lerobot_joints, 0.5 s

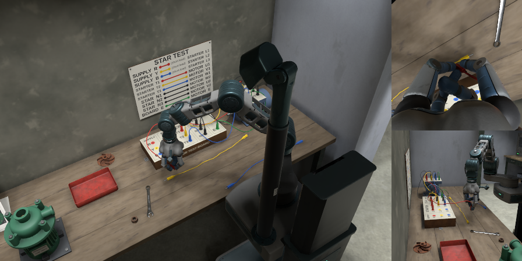R joints 38 -92 41 83 -1 56 38, 457 269 867, -1 1 -100, 96 29 0, 0, tips 0 -16 158, 23 0 161, 0 -24 98, 1 0 146. Torso joints 570. Base. Camera -532 624 2006, 67 -32 -67, -49 -87 -7
{"j1.pos": 38.0, "j2.pos": -91.9, "j3.pos": 40.7, "j4.pos": 83.1, "j5.pos": -0.9, "j6.pos": 56.0, "j7.pos": 37.6, "grip.pos": 0, "thumb_x.pos": 0.0, "thumb_y.pos": -15.7, "thumb_z.pos": 157.5, "index_x.pos": 23.3, "index_y.pos": 0.0, "index_z.pos": 160.7, "middle_x.pos": 0.0, "middle_y.pos": -23.7, "middle_z.pos": 98.1, "ring_x.pos": 1.4, "ring_y.pos": 0.0, "ring_z.pos": 145.9, "t1.pos": 570.5, "forward.pos": 0.0, "left.pos": 0.0, "turn_left.pos": 0.0}

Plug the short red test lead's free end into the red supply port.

{"j1.pos": 31.6, "j2.pos": -81.4, "j3.pos": 34.9, "j4.pos": 72.6, "j5.pos": 4.2, "j6.pos": 65.0, "j7.pos": 38.7, "grip.pos": 0, "thumb_x.pos": 0.0, "thumb_y.pos": -15.6, "thumb_z.pos": 157.3, "index_x.pos": 5.6, "index_y.pos": 0.0, "index_z.pos": 153.1, "middle_x.pos": 0.0, "middle_y.pos": -23.9, "middle_z.pos": 97.9, "ring_x.pos": 8.7, "ring_y.pos": 0.0, "ring_z.pos": 141.3, "t1.pos": 570.4, "forward.pos": 0.0, "left.pos": 0.0, "turn_left.pos": 0.0}
